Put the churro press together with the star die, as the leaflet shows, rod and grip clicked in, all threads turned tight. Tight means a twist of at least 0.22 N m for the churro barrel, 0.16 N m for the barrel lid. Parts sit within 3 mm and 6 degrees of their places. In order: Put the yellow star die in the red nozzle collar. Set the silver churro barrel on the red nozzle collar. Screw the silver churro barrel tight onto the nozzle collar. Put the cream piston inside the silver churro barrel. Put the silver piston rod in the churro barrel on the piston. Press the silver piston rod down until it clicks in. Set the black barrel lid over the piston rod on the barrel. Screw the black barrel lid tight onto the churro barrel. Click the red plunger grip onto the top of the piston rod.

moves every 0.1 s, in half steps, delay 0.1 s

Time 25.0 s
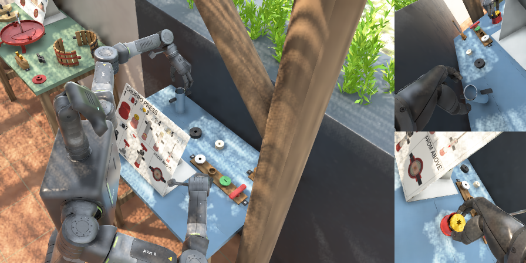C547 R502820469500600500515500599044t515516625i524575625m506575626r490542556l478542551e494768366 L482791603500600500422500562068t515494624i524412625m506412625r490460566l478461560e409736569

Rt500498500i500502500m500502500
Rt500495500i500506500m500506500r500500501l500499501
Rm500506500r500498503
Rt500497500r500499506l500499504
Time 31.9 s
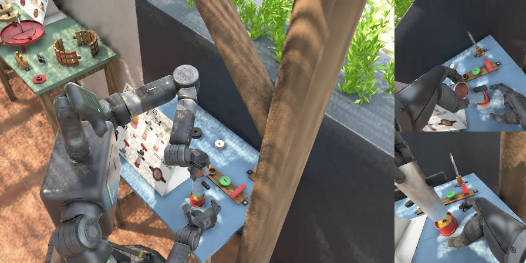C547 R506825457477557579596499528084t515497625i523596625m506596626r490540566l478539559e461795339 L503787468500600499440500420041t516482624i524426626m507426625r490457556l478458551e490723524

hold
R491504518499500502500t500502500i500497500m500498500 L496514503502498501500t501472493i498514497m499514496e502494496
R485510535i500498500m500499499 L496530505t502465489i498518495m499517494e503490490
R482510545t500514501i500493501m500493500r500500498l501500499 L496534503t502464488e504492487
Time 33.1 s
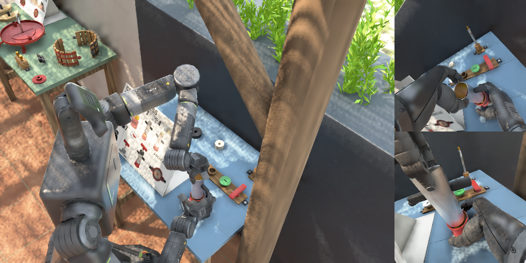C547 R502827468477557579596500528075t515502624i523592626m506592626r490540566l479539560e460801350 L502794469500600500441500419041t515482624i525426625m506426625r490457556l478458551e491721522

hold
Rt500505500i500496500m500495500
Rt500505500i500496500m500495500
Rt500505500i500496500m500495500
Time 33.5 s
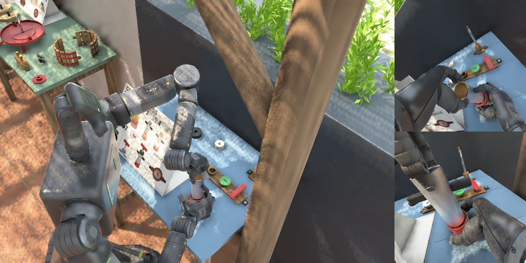C547 R502827468477557579596500528063t515508624i523587626m506586626r490540566l479539560e460801350 L502794469500600500441500419041t515482624i525426625m506426625r490457556l478458551e491721522

Rt500505500i500496500m500495500
Rt500504500i500496500m500500499
Rt500499500i500496500
Rt500506500i500498500m500496499
Rt501520497i500492499m500489498r500500498l500500498
Rt502533493i499484498m500483497r500500497
Rt503535491i499482497m499482496l501500497 Lt504464489i497518496
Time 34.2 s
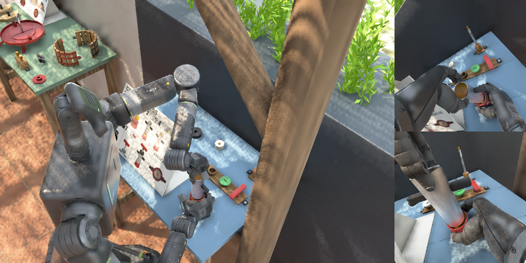C547 R502827468477557579596500528054t515514624i524583626m506583625r490540566l479539559e460801350 L502794469500600500441500419041t515482624i525426625m506426625r490457556l478458551e491721522

Rt503535490i498481497m499480495r500500497
Rr500500497l501501498
Rr500500497l500500498
Rr500500497l500500498
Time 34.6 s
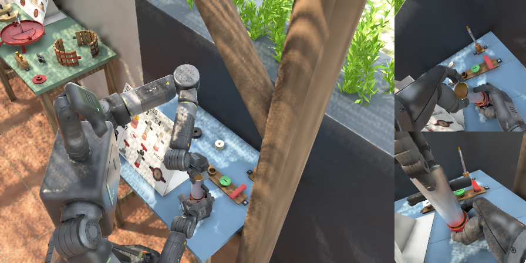C547 R502827468477557579596500528052t515515624i524582625m506582625r490540562l479540556e460801350 L502793469500600500441500419041t516482624i524426625m506426625r490457556l478458551e491721522

hold
Rr500501497l500501498
hold
hold
Rr499501499l500501498
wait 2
Rt502535490r500501499 L498502499500530500500t502468491i498517496m500515495e491484509
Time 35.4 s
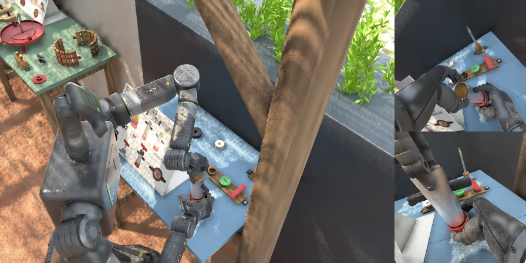C547 R502827468477557579596500528052t515515624i524582625m506582625r490541557l478541551e460801350 L502793469500600500441500419041t516482624i524426625m506426625r490457556l478458551e491721522

L498502499500562500500t502471493i498515497m500514496
L496502498500594500500t501473493i498514497m500512496e461476561
L496502500499612502500t501475494i498513497m500511497
L496502500499622502500t500476494i498512497e419490607
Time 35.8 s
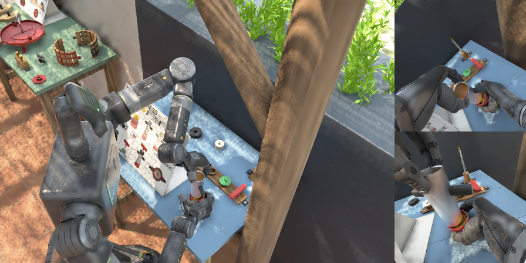C547 R502827468477557579596500528052t515515624i523582625m506582625r490542556l478541551e460801350 L502794469500600500411500454041t516482624i524426625m506426625r490457556l478458551e487717528

L496502500500624500500t500477495i498512498m500510498
L496502500501620498500e404500596
L496502500501612498500t499478495
L496502500500596500500
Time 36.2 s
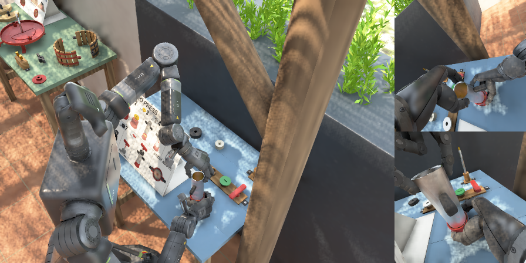C547 R502827469477557579596500528052t515515624i523582625m506582625r490542556l478541551e460801350 L502794469500600501406499533041t517482624i524425626m506425625r490457556l478458551e470716547

L496502500497578501500e461478521
L496502498497564501500
L496502498500558500500t500480496i499512498m500511497
L496502498500556500500
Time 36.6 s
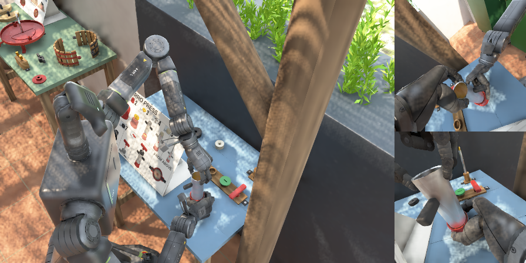C547 R502827469477557579596500528052t515515624i523582625m506582625r490542556l478541551e460801350 L502794469500600500434500576041t515482624i524425626m506425625r490457556l478458551e461711553

L497502501500552500500e503482488
L500502500500548500500e503530508
L498502499500548500500e500562522
L496502500500548500500e503570521
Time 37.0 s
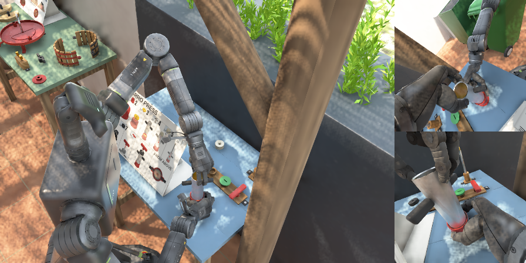C547 R502827468477557579596500528052t515515624i523582625m506582625r490542556l478541551e460801350 L502794469501600500464500593041t515482624i524426626m506425625r490457556l478458551e462708551

L496502500499550502500e505568518
L496502500501566503500e521566502
L496502500502590501500
L496502500500610500500
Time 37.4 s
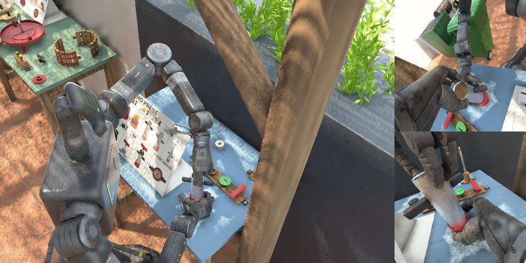C547 R502827469477557579596500528052t515515624i523582625m506582625r490542556l478541551e460801350 L502794469501600501503499600041t515482624i524426626m506425625r490457556l478458551e463721554

L498502499499620502500t501479496i498511498e575524439
L498502499499626502500
L496502498500628500500t502479496e576504417
L496502500502626501500
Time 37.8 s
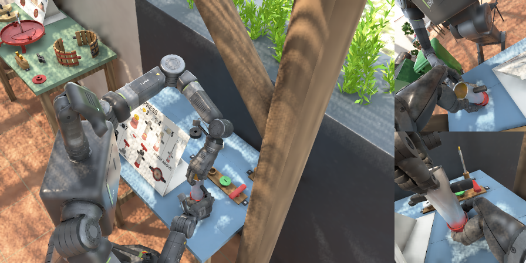C547 R502827469477557579596500528052t515515624i524582625m506582625r490542556l478541551e460801350 L502794469501600499575500566042t515482624i524426626m506426625r490457556l478458551e476727544

L497500501502626501500e560496414
L497502501502618501500
L497502501502598501500
R499498497 L497500501502566501500e520494459
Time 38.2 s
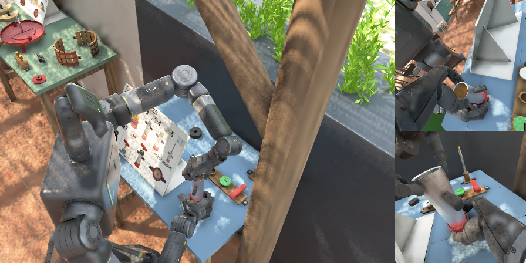C547 R502827468477557579596500528052t515515624i524582625m506582625r490542556l478541551e460801350 L502794469501600499600499491042t515483624i524426626m506426625r490457556l478458551e488726528

Re504494497 L497500501501534503500
hold
hold
hold
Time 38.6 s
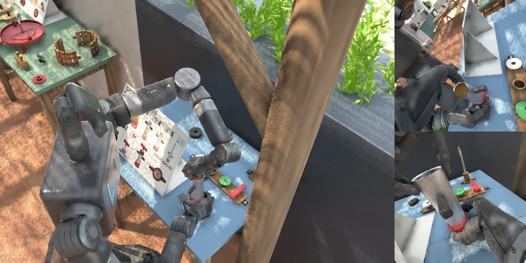C547 R502827468477557579596500528052t515515624i523582625m506582625r490542556l478541551e460801350 L502794469500600499595500470042t515483624i524426626m506426625r490457556l478458551e491725522

L496500498500502500500t501484497i499508498m500507498
L496498498500504500500t500494499i500503499m500503499
L496498498502506501500t500501500i500499500m500499500
L498498499502500501500t500501500i500498500
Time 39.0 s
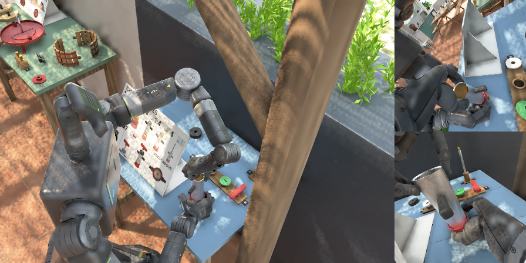C547 R502827468477557579596500528052t515515624i523582625m506582625r490542556l478541551e460801350 L502794469500600499595500469043t515484624i524426625m506426625r490457556l478458551e491725522

L498498499500474500500t500501500i500498500m500498500
L497498501500442500500t500501500i500497500m500497500
L497498501500408500500t500504500i500493500m500494500r500501501l500501501
L497498501500384500500t500506500i500492500m500492500r500501502l501503503e457508575
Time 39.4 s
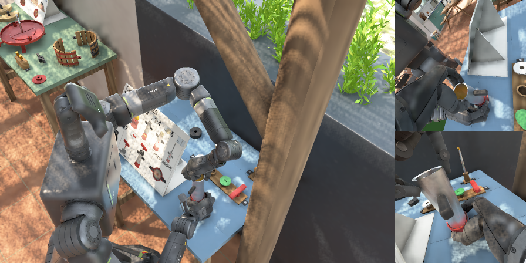C547 R502827468477557579596500528052t515515624i523582625m506582625r490542556l478541551e460801350 L502794469500600500600500493049t515487624i524423625m506423625r490457556l478458551e490726525

L497498501498376499500t500504500r500500505l501503504
L497496501498372499500t500501500m500497500r500501504l501501505e429492590
L496498498498372499500r500501507l500500504
L498496499500372500500e420488577
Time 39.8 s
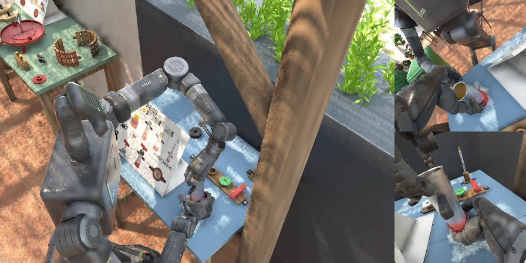C547 R502827468477557579596500528052t515515624i523582625m506582625r490542556l478541551e460801350 L502794469500600500570500571060t515491624i524416625m506416625r490459561l478461556e479727541

L496496498498384499500r500501504l500500502
L499496497498396499500e434472548
R499498497500500500500 L497498496498408499500r500500501l501500502
R499498497 L500496496500422500500e471452510
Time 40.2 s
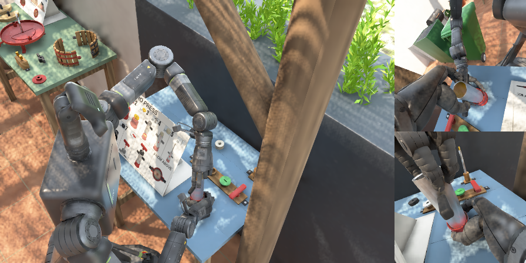C547 R502827469477557579596500528052t515515624i523582625m506582625r490542556l478541551e460801350 L502794470500600500500500600059t515490624i524416625m506416625r490460565l478461558e465724554

L497496496500434500500
L497498496500438500500e484476505
L497500496500438500500e488520512
L499498497500434500500e489550519
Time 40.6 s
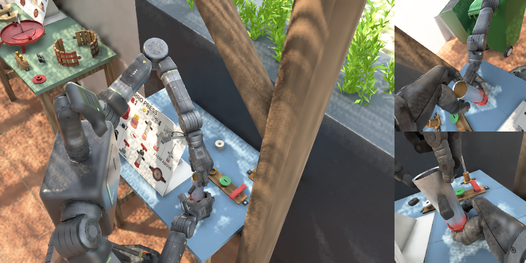C547 R502827468477557579596500528052t515515624i523582625m506582625r490542556l478541551e460801350 L501794469500600500455500589059t515490624i524416625m506416625r490460566l479461559e460716555

L500498500501428498500
L500500500501424498500
L504496497501416498500
L503496495500406500500
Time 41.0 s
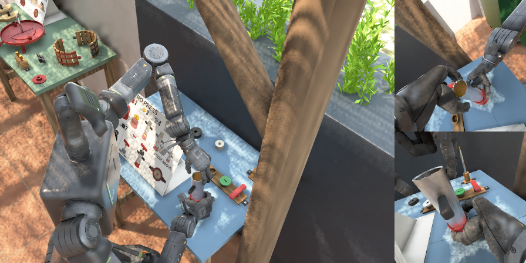C547 R502827469477558578596500528052t515515624i523582625m506582625r490542556l478541551e460801350 L501794470500600500418500557059t515490624i524416625m506416625r490460566l479461559e460724557

L502496496500398500500
L502498496500386500500e600508409
L501500498500376500500
L500500496503372499500e601492376
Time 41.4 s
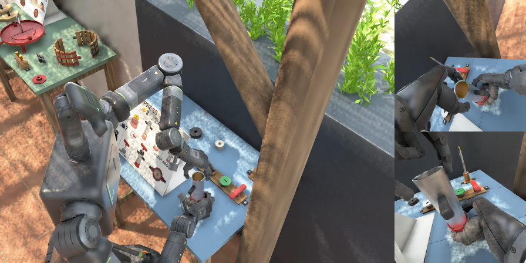C547 R502827468477558578596500528052t515515624i523582625m506582625r490542556l478541551e460801350 L502794469500600499401500488059t515490624i524416625m506416625r490460566l479461559e474727546

L497500496504374502500e579452370
L499496497504372502500e556414372
L498496499504382502500t500496500i500504500m500504500e532422398
L498496499503418499500t500490500i500510500m500509500
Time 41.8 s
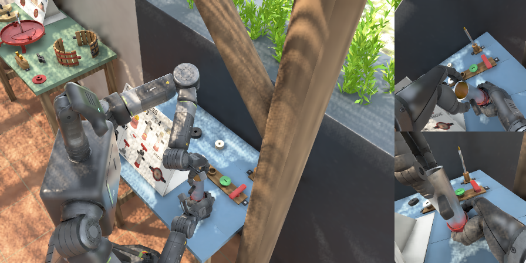C547 R502827468477557579596500528052t515515624i523582625m506582625r490542556l478541551e460801350 L502794469500600499445500416059t515490624i524416625m506416625r490460566l479461559e490720522

L496498500502454501500t500488500i500512500m500512500e506482470
L496498500501474503500t500489500i500512500m500512500e501476476
L494502495500480504500t501502500i500499500m500512500e488406434
L496500498499478502500t502495499i499502499m500501499e466354392
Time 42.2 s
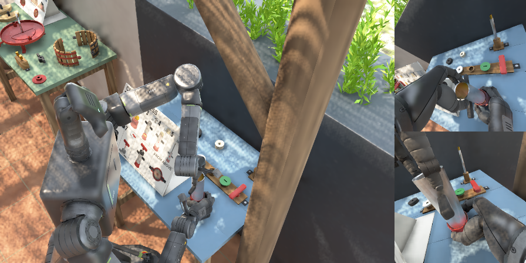C547 R502827468477557578596500528052t515515624i523582625m506582625r490542556l478541551e460801350 L502794469499600500475500403043t514484625i525426626m506427626r490460566l479461559e492713513

L501496503501476498500t502486498i499506499m500503498r500500497l500500498e459368393
L503494504501480498500t501477496i499510499m500505497e470430434
Lt502479496i499510498m500507497r500500497l501500497
Lt503479495i498514497m500510497r500500497
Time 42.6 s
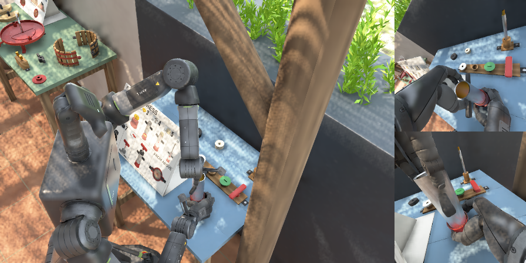C547 R502827468477557579596501528052t516515624i523582625m506582625r490542556l478541551e460800350 L502794469499600500489500401041t513482624i524425626m506428625r490460564l479461558e486691495

Ll501499498
Lr500500497l500500498
L498496499501506498500t504478496l500500498
L496496498500532500500t505478496r500499497l500500498e506514529
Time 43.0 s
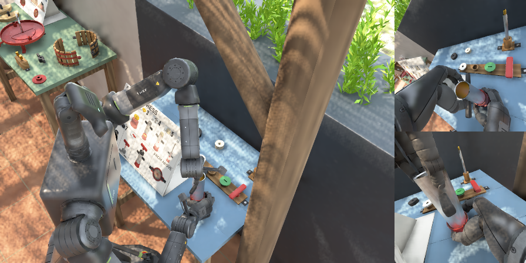C547 R502827468477557578596501528052t516515624i523582625m506582625r490542556l478541551e461800350 L502794469499600500489500401040t513482624i524426626m506429625r490460560l479460555e486690494

L496496498500562500500e511534563
L497498501500594500500r500499497l500499498e514562603
L498498504498614499500t501478496m500508498e503582631
L499498502498624499500e481562633
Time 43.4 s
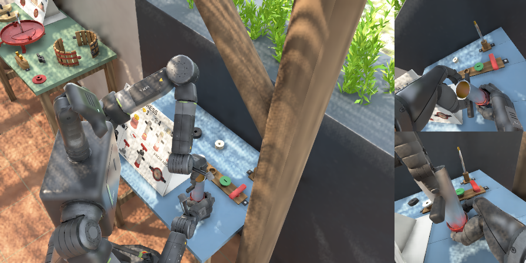C547 R502827468477557579596501528052t516515624i523582625m506582625r490542556l478541551e460801350 L502794469499600501444500417040t517483624i524426626m506430625r490459557l478460552e488696505

L499498502498626499500t500478495r500499499l500499499
L497498496499628497500e433526632
L497498496498626499500
L496498498500624500500e405512616
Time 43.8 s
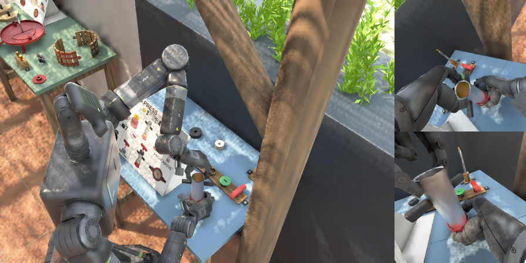C547 R502827468477557579596500528052t515515624i524581625m506582625r490542556l478541551e460801350 L502794469500600500401500489040t516482625i524425626m506429625r490458556l478458551e480706531

L496498500500618500500e413488578
L496498498498596499500
Rt503536490m501481496r500501499 L497498496497570501500
L497498496499554502500e483472498
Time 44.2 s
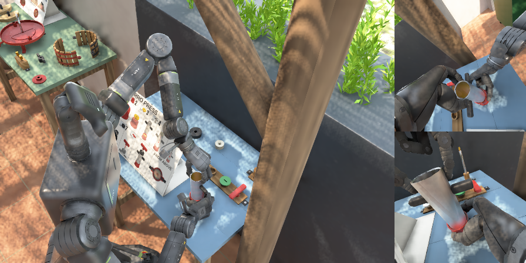C547 R502827469477557579596500528052t514514624i524581625m506582624r490542556l478541551e460801350 L502794470501600501419501558040t515482625i524425626m506429625r490458556l478458551e464706548

L499500497501550503500e491486500
L499500497499548502500t500478495r499499499e494500504
L498500499499546502500e498504504
L498498499499544502500e500508504
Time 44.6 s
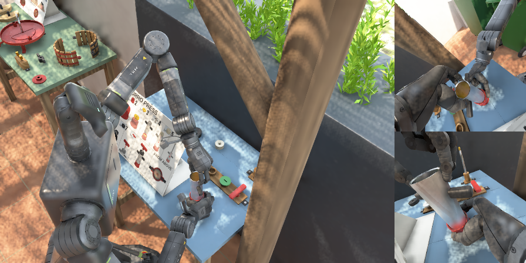C547 R502827469477557579596500528052t514514624i524581625m508582625r490543556l478541551e460801350 L502794469501600500443500582040t514482624i524425626m506429625r490457556l478458551e462703549

L499498497502542501500e502534514
L499500497500544500500
Rt504536490m498481496 L498498499500544500500e501570525
L498498499500546500500e504568520
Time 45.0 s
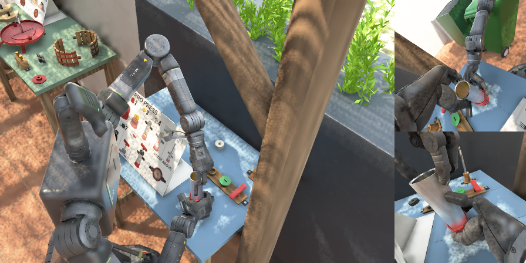C547 R502827468477557579596500528052t514514624i524581625m508582625r490543556l478541551e460801350 L502794469501600499470501595040t514482624i524425626m506429625r490457556l478458551e462709552

L498500499502562501500e515576510
L498500499502586501500t502484497i499511498m500506498e532576493
L496500498500606500500t502483497m500507498
L499500497500618500500t503481496i499512498m500508498
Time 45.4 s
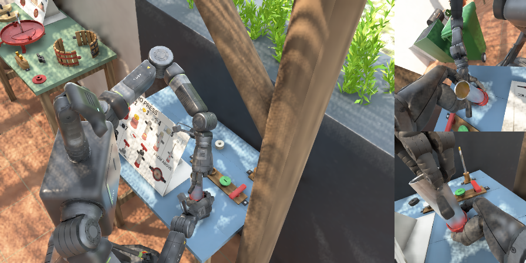C547 R501827469477557579596500528052t515514624i524581625m507582625r490543556l478541551e460801350 L502794469500600500517500599040t513482624i524425626m506429625r490457556l478458551e465724554

L499500497500626500500t502482497i499511498m500507498e580512428
L499500497503628499500t503481496
L496500498503630499500t503479496i498512498m500508498e576502408
Re501498498 L498500499503628499500e565492409
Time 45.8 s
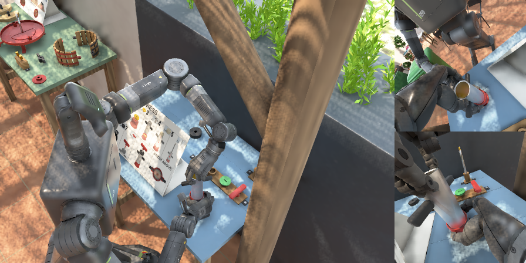C547 R502827469477557579596500528052t516514624i524581625m507581625r490543556l478541551e460801350 L502795469500600499586500552040t514482624i524425626m506429625r490457556l478458551e479729541

L498500499502618501500t503478495i498513497m500509497e549480417
L498500499502600501500
L497498501502570501500
L498498504500536500500
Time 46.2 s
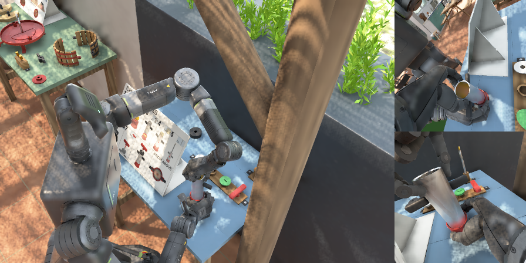C547 R502827468477557579596500528052t517514624i524581625m506581625r490543556l478541551e460802350 L502795469499600500598501478040t514482624i524426625m506429625r490457556l478458551e490727525

hold
hold
hold
L498498499501502498500t502483497i499510498m500506498
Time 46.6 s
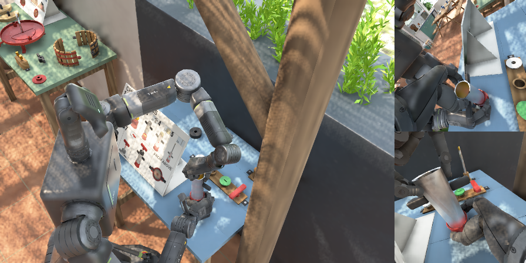C547 R502827468477558578596500528052t517514624i524581625m506581625r490543556l478541551e461801350 L502795469499600499595501469040t514482624i524426625m506429625r490457556l478458551e491727522

L498496499t501493499i500504499m500503499
L498496499500504500500t500501500i500499500m500499500
L498496499500498500500t500501500i500499500m500499500
L498498499500474500500t500501500i500498500m500498500e495494511
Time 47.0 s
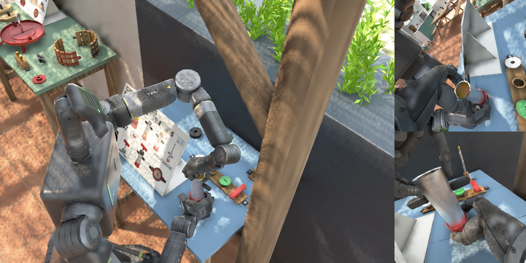C547 R502827468477558578596501528052t517514624i524581625m506581625r490543556l478541551e461801350 L502795469500600499595500468043t514484624i524424625m506428625r490457556l478458551e491727522

L497498501500442500500t500501500i500498500m500498500
Rt500536490 L497498501500408500500t501504500i500495500m500494500r500500501l500500501
L497500501500384500500t501507500i500493500m500488500r500501504l501502503e457508575
L497498501500374500500t501506500m501489500r501503505l501503504
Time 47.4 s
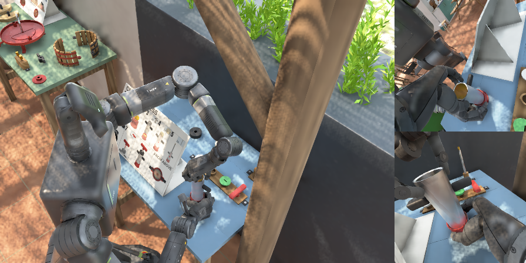C547 R502827468477557578596500528052t515514624i524581625m506581625r490543556l478541551e460800350 L502795469500600500599500513051t514487625i524421625m506423625r490457556l478458552e488727528

L497496501500372500500t501502500m501495500r500502506l501503504e429492590
L497498501498372499500r500500504l500501504
L498496499498372499500r500500504e416488581
L497494496498382499500t500499500m500501500r500500502l500499503
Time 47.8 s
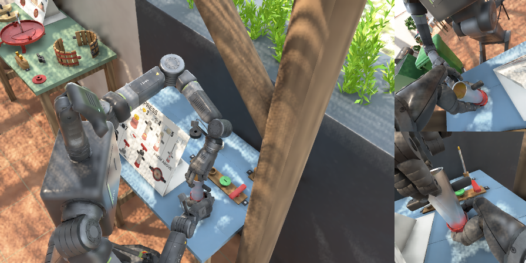C547 R502827468477558578596500528052t515515624i524581625m506582625r490543556l478541551e460801350 L502795469500600500554500584060t515491625i524416625m507415625r490459563l478462557e476727545

L499496497498392499500r500500502l501500502e434474548
L499498497498406499500r500500502e454462526
L499496497500422500500
L497498496500434500500
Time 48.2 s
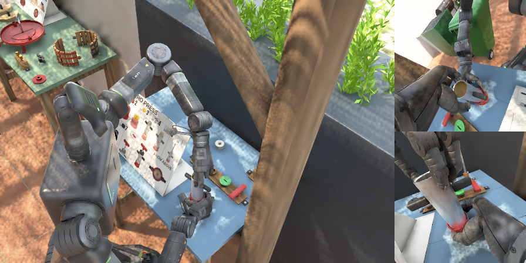C547 R502827468477558578596500528052t515515624i524581625m506582625r490543556l478541551e460801350 L502795470500600500486500599060t515491625i524416625m507416625r490460566l479461559e463722555

L497498496500438500500e484484505
L497498496500438500500e485516513
L497498496500434500500e490546515
L499498497500428500500
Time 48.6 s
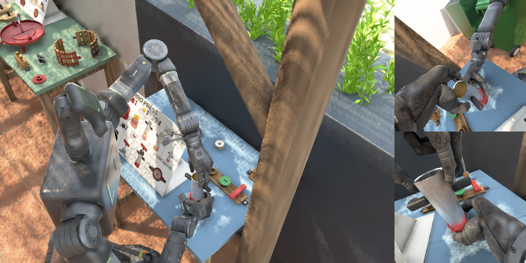C547 R502827468477558578596501528052t515515624i524581625m506582625r490543556l478541551e460801350 L501795469500600500446500584059t515490625i524416625m507416625r490460566l479461559e459718556

L503496499501424498500
L504498497501418498500
L502498496501406498500
L500498496498392499500
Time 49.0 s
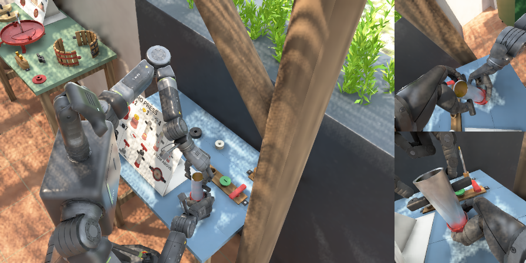C547 R502827468477558578596501528052t515515624i524581625m506582625r490543556l478541551e460801350 L501795469500600501410499544059t515490625i524416625m507416625r490460566l479461559e462725556

L502498496500382500500e602512410
Rt503536490m500481495 L501498498500374500500
L499498497502372501500e596492378
L497500496502374501500e577448371
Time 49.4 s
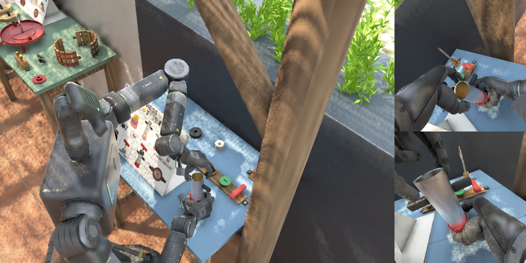C547 R502827468477558578596501528052t515515624i524581625m506582625r490543556l478541551e460800350 L502795469500600499407499464059t515490625i524416625m507416625r490460566l479461559e480729540

L499498497504374500500e555412373
L498496499504386502500t500496500i500505500m500505500e531418397
L496494498504420502500t500490500i500510500m500510500e515446434
L497496501502454501500t500488500i500512500m500512500e505470467
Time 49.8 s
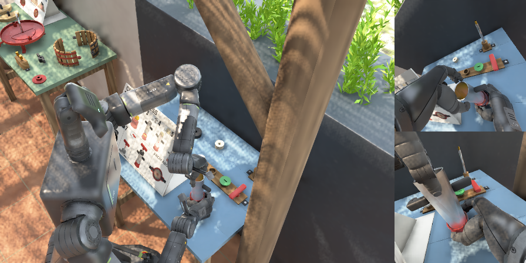C547 R502827468477557578596501528052t515514624i524581625m507582625r490543556l478541551e460801350 L502795469500600500461500408055t515488625i524419625m507419625r490460566l479461559e492717517

L495500497501474503500t500489500i500512500m500512500e499452462
L495502497501476503500t500502500i499500500m500509500e480384414
L497500501500474500500t502494499i499503499m500502499r500500499e462356386
L501496503499474497500t502485497i498507498m499504497r500500497l500499498e459390402
